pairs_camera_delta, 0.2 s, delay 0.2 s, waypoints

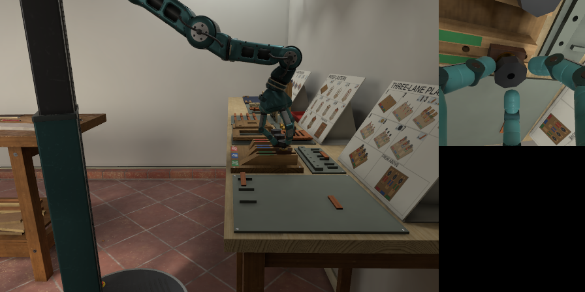R 199 -22 940, 27 95 19, 93 -20 -33, 39, tips 0 -28 151, 24 14 151, -23 13 151. Base. Camera 321, -1 -96 -26

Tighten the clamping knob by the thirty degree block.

position x=+0 y=+8 z=+2 rotation rx=-0.1 ry=-7.3 rz=-2.0 grip=+7 thumb thumb_x=+0 thumb_y=-3 thumb_z=+2 index index_x=+2 index_y=+1 index_z=+2 middle middle_x=-4 middle_y=+2 middle_z=+2 | base forward=+1 left=+0 turn_left=+0.0
